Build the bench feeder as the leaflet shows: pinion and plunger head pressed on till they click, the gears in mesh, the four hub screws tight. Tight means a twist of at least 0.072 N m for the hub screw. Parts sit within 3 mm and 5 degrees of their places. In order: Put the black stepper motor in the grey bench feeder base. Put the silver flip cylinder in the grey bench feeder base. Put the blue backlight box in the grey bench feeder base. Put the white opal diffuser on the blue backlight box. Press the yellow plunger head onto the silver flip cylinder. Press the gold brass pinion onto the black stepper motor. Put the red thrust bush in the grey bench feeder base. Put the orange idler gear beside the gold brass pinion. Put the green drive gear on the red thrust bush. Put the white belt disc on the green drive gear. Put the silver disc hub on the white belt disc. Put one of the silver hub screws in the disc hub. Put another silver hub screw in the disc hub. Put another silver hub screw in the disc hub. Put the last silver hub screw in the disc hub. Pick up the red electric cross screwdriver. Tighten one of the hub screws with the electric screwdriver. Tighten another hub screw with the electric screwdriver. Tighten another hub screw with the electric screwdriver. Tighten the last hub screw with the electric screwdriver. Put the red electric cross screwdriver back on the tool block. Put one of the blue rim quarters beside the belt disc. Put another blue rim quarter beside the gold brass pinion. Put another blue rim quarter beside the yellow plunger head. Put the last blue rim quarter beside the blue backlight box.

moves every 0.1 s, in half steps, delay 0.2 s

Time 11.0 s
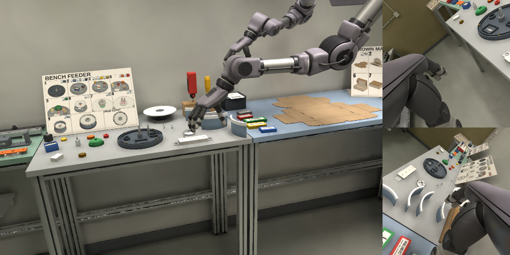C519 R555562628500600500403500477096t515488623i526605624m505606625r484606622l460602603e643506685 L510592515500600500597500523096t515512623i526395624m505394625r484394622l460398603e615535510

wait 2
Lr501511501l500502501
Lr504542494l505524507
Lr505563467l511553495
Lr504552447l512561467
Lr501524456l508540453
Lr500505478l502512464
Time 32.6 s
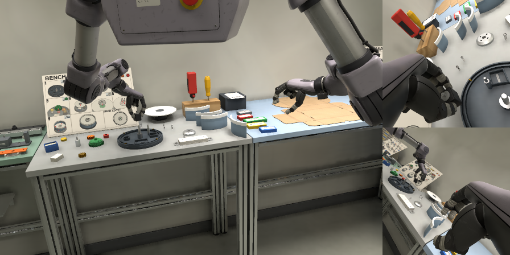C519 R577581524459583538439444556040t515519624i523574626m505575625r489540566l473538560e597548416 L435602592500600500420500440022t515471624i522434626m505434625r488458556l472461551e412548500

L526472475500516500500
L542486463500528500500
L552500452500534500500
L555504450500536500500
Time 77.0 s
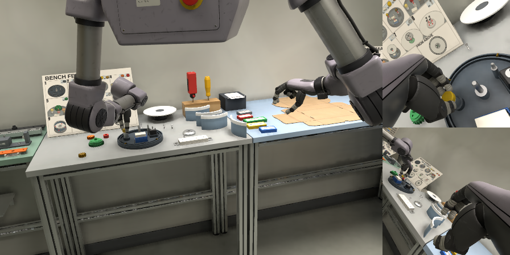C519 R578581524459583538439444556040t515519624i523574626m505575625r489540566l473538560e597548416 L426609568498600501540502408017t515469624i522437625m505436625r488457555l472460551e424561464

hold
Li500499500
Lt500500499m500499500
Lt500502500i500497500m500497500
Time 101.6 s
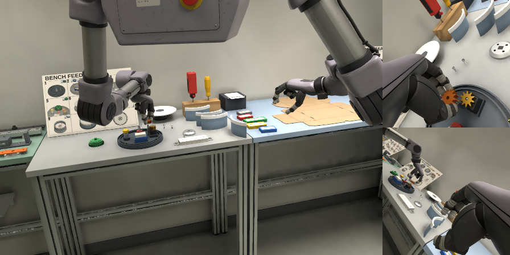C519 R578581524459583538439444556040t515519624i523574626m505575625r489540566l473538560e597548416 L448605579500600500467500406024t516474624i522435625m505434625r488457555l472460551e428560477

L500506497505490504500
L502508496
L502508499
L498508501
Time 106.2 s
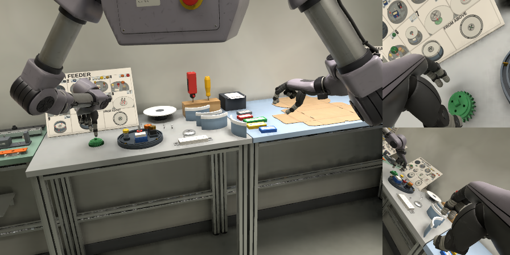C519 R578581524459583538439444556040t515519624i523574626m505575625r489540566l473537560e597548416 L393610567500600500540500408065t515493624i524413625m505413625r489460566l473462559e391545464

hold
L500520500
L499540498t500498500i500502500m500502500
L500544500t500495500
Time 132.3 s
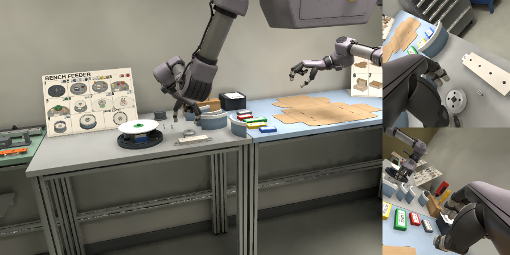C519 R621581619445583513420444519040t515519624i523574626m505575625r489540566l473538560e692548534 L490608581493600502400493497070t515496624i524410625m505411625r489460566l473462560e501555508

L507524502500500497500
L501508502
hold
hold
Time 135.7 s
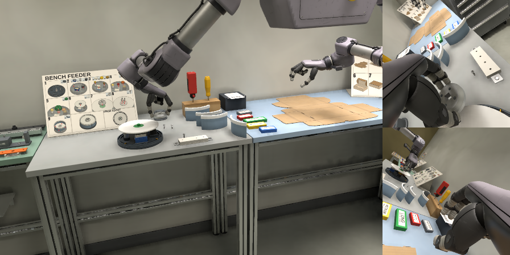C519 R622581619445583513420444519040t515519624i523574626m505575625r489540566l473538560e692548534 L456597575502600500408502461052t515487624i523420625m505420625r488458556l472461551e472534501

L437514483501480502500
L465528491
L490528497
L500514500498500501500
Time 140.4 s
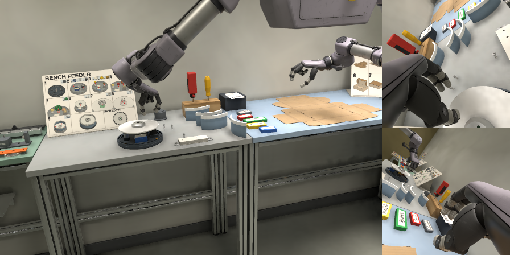C519 R622581619445583513420444519040t515519624i523574626m505575625r489540566l473537560e692548534 L453596583492599513421502439040t515482625i523427625m505426625r489460566l473462560e472534493

L525502519507496502500t500495500i500504500m500505500
L526504520508496504500t500495500i500504500m500505500
L532504525508494504500t500495500i500504500m500504500
L548508539514492505500t500495500
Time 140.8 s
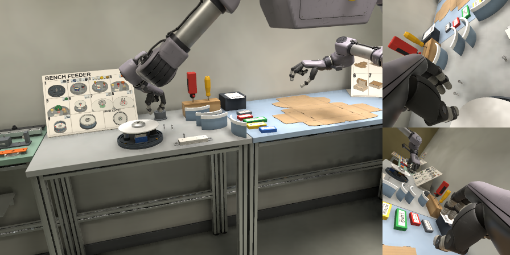C519 R622581619445583513419444519040t515519624i523574626m505575625r489540566l473538560e692548534 L457596587490598517422504437031t515477625i522432625m505432625r489460566l473462560e474537493

L561518549519490508500t500497499i500501500m500502499r500500499
L558538546516490508500t500492498i500503499m500504498r500500497l500500498
L542556531509494505500t499500500i500499500m500501500r500500499l500501500
L521558517t500497500i500501500m500501500l500500499
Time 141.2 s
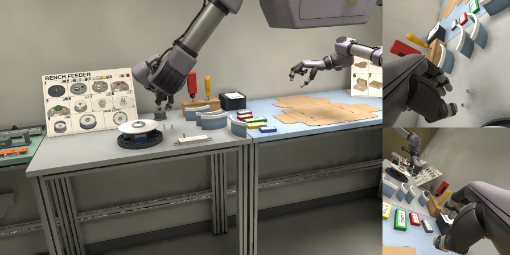C519 R622581619445583513419444519040t515519624i523574626m505575625r489540566l473538560e692548534 L469600596484595528427507433021t516471624i522435625m505436625r489460566l473462560e487548494

L505546504503500500500t500495499i500503500m500502500r500499498l500500498
L499526498t500501500i500500501m500498500r500500501l500500501
Lm500498501l500500501
Li500498500
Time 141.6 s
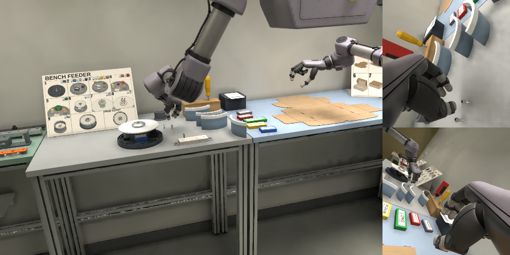C519 R622581619445583513419444519040t515519624i523574626m505575625r489540566l473538560e692548534 L473610599483594530428509432016t515468624i522437625m505438625r489460565l473462558e493552497

Lt500502501
hold
hold
L500516500
L500532500
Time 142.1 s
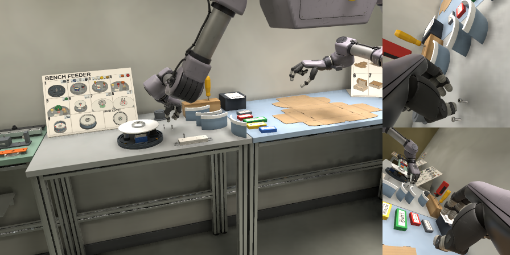C519 R622581619445583513420444519040t515519624i523574626m505575625r489540566l473538560e692548534 L473611599483594531428509432020t515471624i522436625m505436626r489460566l473462559e494552497

L501536502
L498530501
L498518501
hold
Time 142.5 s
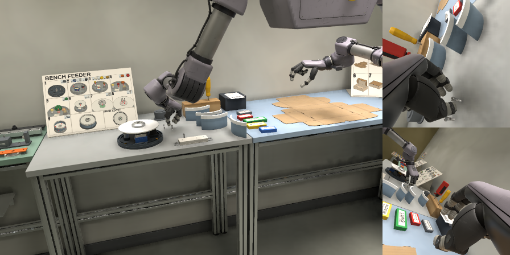C519 R622581619445583513419444519040t515519624i523574626m505575625r489540566l473538560e692548534 L473617599483594530428509432020t515470625i522436625m505436626r489460566l473462559e496553500

hold
Lt500497500i500501500m500502500
Lt500494500i500504500m500506500
hold
Lt500495500i500504501m500506500
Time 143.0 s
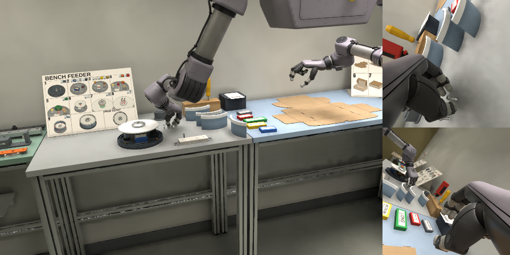C519 R622581619445583513420444519040t515519624i523574626m505575625r489540566l473538560e692548534 L472618599483594531428509432019t515470625i522436625m505436626r489460566l473462559e496553501

Lt500495500i500504500m500506500
Lt500495500i500505500m500506500
Lt500495500i499506500m500506500
Lt500499499i500501499m500501499
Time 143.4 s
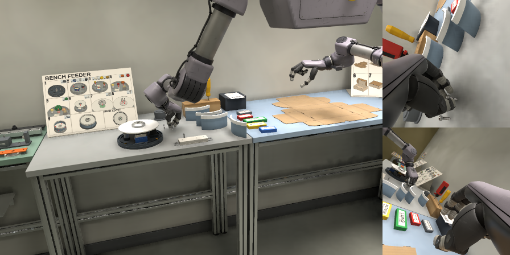C519 R622581619445583513420444519040t515519624i523574626m505575625r489540566l473538560e692548534 L472618599483594531428509432007t515464625i522440626m505443626r489460566l473462559e496553501

Lt500498499
Li500500499r500500499l500500499
hold
hold
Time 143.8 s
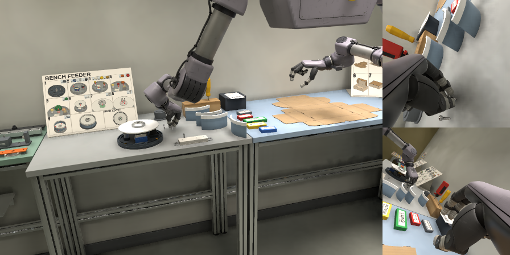C519 R622581619445583513420444519040t515519624i523574626m505575625r489540566l473537560e692548534 L472618599483594531428509432003t515462625i521442625m505446625r489460566l473462559e496553501

L500476500r500500499
L499450498
L491438492500498500500
L484438482499494498500
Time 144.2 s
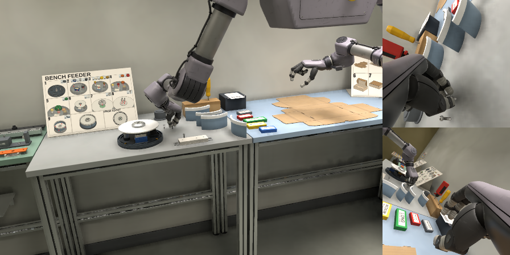C519 R622581619445583513420444519040t515519624i523574626m505575625r489540566l473538560e692548534 L472615599482594531428509432003t515462625i521442625m505446625r489460565l473462558e494552498

L474450472498482497500
L463464465496470495500
L457474457496466495500
L452478454496466495500
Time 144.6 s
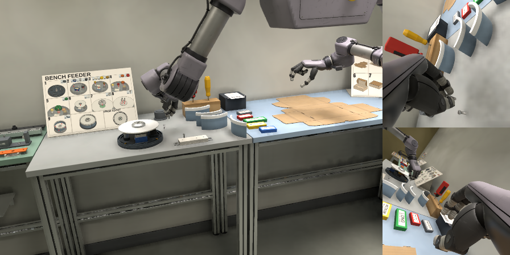C519 R622581619445583513420444519040t515519624i523574626m505575625r489540566l473538560e692548534 L469604596481594528432509427003t515462625i521442625m505446625r489460564l473462558e489549492

L450482452495466496500
L450482452495466496500
L450482452495466494500
L449482451495466494500
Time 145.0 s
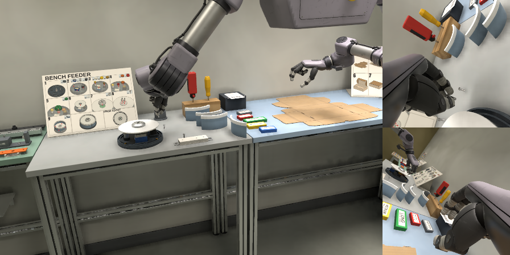C519 R622581619445583513420444519040t515519624i523574626m505575625r489540566l473538560e692548534 L459599586478596520454508412003t515462625i521442625m505446625r489460564l473462558e480540480

L450484452495466496500
L457488457496468498500
L470504470498478497500
L482518483499488498500
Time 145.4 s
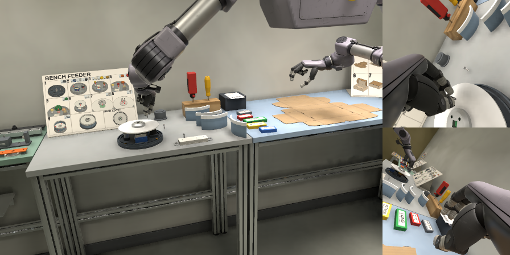C519 R622581619445583512420444519040t515519624i523574626m505575625r489540566l473538560e692548534 L446594574478597509481505402003t515462625i521442625m505446625r489460564l473462558e470524470

L495516494
L499506498500498500500
hold
L500500500
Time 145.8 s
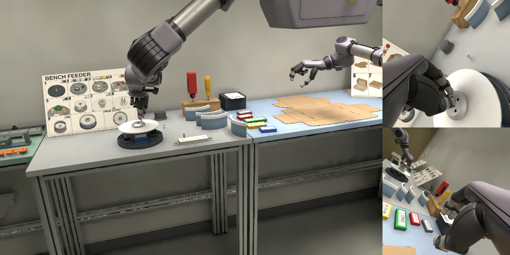C519 R622581619445583513419444519040t515519624i523574626m505575625r489540566l473538560e692548534 L443597570479597507489504401003t515462625i521442625m505446625r489460564l473462558e471525469

hold
L499506498502500496500
L496510498504500492500
L497508500502500493500
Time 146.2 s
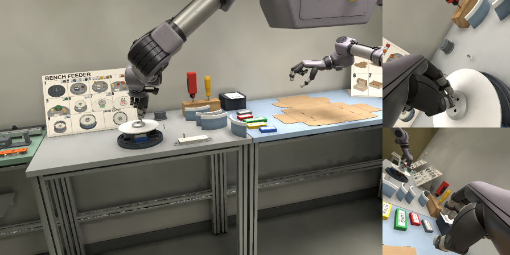C519 R622581619445583513420444519040t515519624i523574626m505575625r489540566l473538560e692548534 L443597570479597506490504401003t515462625i521442625m505446625r489460564l473462558e471525469

L500508500
Lt501498499
hold
hold
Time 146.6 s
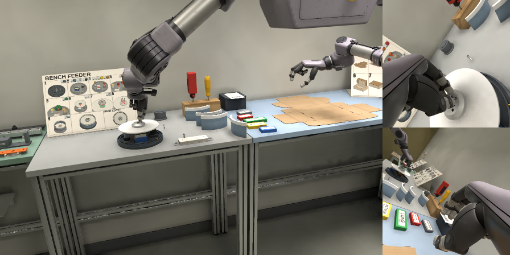C519 R622581619445583513420444519040t515519624i523574626m505575625r489540566l473538560e692548534 L443599570483598508490506401003t515462625i521442625m505446625r489460564l473462558e471525470

hold
L500504500
L500508500
L500510500
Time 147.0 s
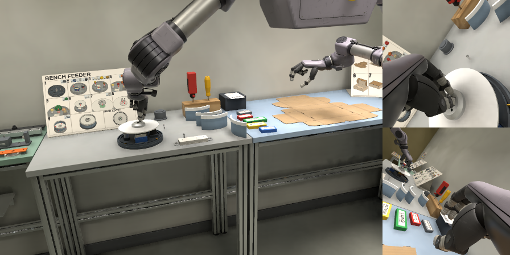C519 R622581619445583513420444519040t515519624i523574626m505575625r489540566l473537560e692548534 L443599570483598508490506401002t516461624i521442625m505446625r489460564l473462558e471526470

L500508500t500499500
Li500501500
L499502498t500501500i500499500
Lm500499500
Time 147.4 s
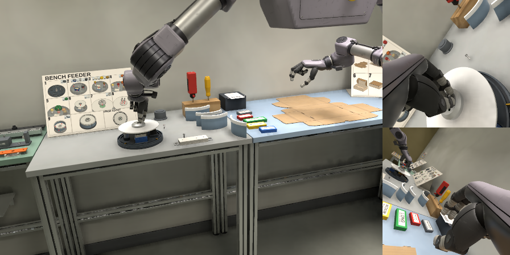C519 R622581619445583513420444519040t515519624i523574626m505575625r489540566l473538560e692548534 L443601570483598508490506401003t515462624i521442625m505446625r489460564l473462558e472528470

Lt500502500i500499500m500498500
Li500499500
Lt500505500i500497500m500496500
Lt500506500i500496500
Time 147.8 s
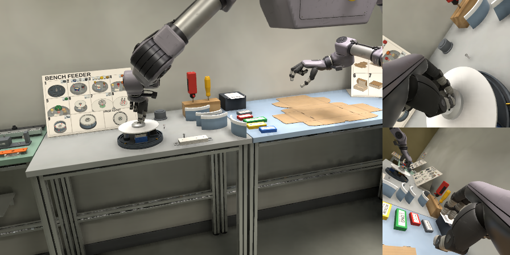C519 R622581619445583513420444519040t515519624i523574626m505575625r489540566l473537560e692548534 L443601570483598508490506401004t516462624i522441626m505445625r489460564l473462558e472527470

Lt500507500i500497500m500497500
Li500499500
L501496502t500501501i500501500m500498500
L501476502m500498500r500500501
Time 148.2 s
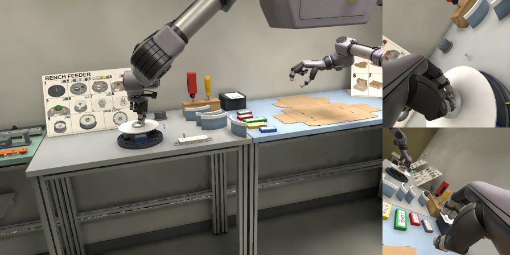C519 R622581619445583513420444519040t515519624i523574626m505575625r489540566l473538560e692548534 L443601570483598508490506401014t516468624i522437626m505441625r489460564l473462558e472528470

L507460499500502500500m500497500l500500501
L524468499501512502500m500498500
L546488497504522505500t499501500i500499500r500500501
L565510495505530506500m500499500
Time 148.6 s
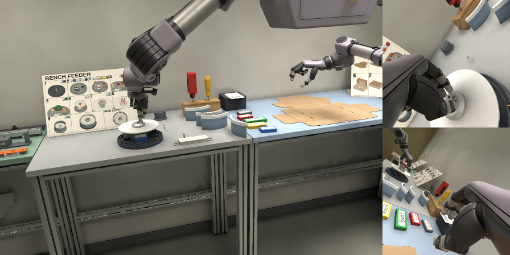C519 R621581619445583513420444519040t515519624i523574626m505575625r489540566l473538560e692548534 L444595570482598508488506401015t516468625i522438626m505438625r489460565l473462559e468521468

L572528495505532506500
L575534495505534506500t500502500i500498500m500498500
L579534494505536506500t500501500i500499500m500499500
L576532494505536506500t500501500i500499500m500499500
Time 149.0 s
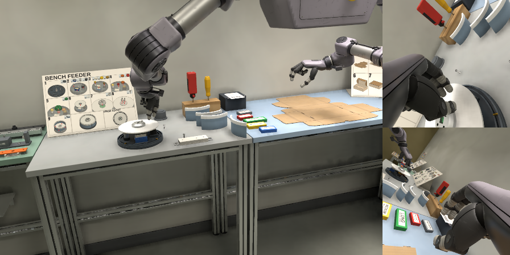C519 R622581619445583513420444519040t515519624i523574626m505575625r489540566l473538560e692548534 L458599569480597516467509406017t515469625i522437626m505437625r489460566l473462559e474526465

L578532496504534505500
L573532496502534506500
L570532496505534506500
L560526496504528505500
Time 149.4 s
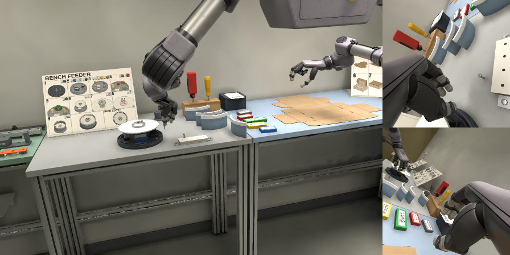C519 R622581619445583513419444519040t515519624i523574626m505575625r489540566l473538560e692548534 L475606568481595524443509419019t515470625i522436626m505436625r489460566l473462559e484536463

L545518496502520503500
L523510497501510502500
L507504499500504500500
hold
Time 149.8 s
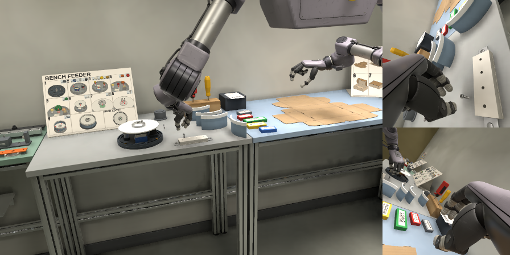C519 R622581619445583513419444519040t515519624i523574626m505575625r489540566l473538560e692548534 L486611568482593531428509431019t515470625i522436626m505436625r489460566l473462559e492541463

hold
hold
hold
L500516500
L503532500
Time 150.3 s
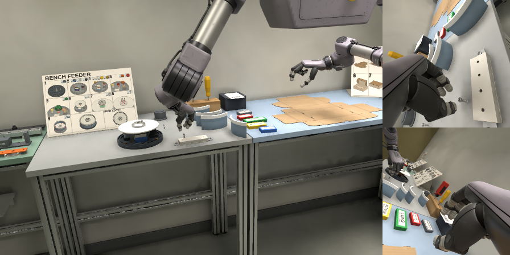C519 R622581619445583513420444519040t515519624i523574626m505575625r489540566l473537560e692548534 L487611568482594531428509432019t515470625i522436626m505436625r489460566l473462559e492542463

L503534500
L500530500
L500518500
hold
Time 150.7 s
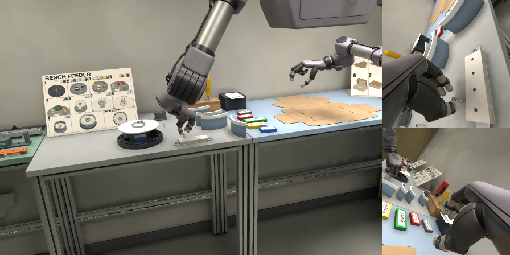C519 R622581619445583513419444519040t515519624i523574626m505575625r489540566l473538560e692548534 L487617568482594531428509432019t515470625i522436626m505436625r489460566l473462559e496545465

L500500500
Lt500497500i500503500m500501500
Lt500494500i499506500m500505500
Lt500494500i499506500
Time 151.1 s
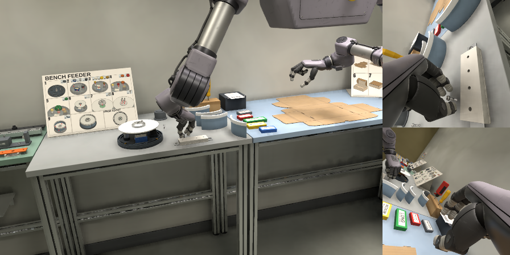C519 R622581619445583513420444519040t515519624i523574626m505575625r489540566l473538560e692548534 L487618568482594531428509431019t515470625i522436626m505436625r489460566l473462559e497546465

Lt500494499i499507499m500505500
Lt500494499i499507499m500505500
Lt500495500m500505500
Lt500501500i500505500m500502500
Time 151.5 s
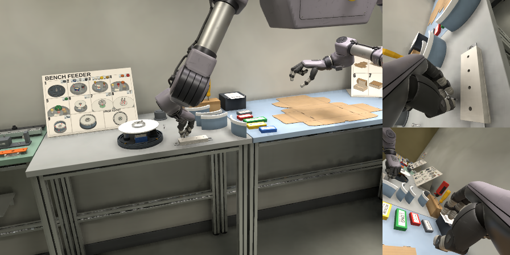C519 R622581619445583513420444519040t515519624i523574626m505575625r489540566l473538560e692548534 L487618568482594531428509431006t515463624i521444625m505441625r489460566l473462559e497546465

Lt500500499i500499500m500500499
Lr500500499l500500499
hold
hold
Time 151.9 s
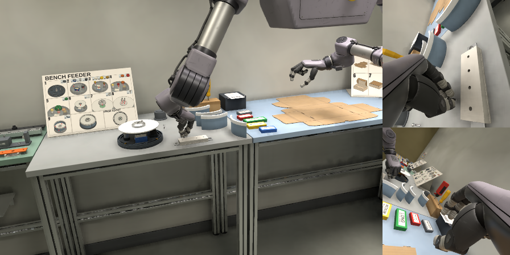C519 R622581619445583513420444519040t515519624i523574626m505575625r489540566l473537560e692548534 L487618568482594531428509432004t515463624i521446625m505443625r489460566l473462559e496546465

Lr500500499
hold
L500496500
L497478500
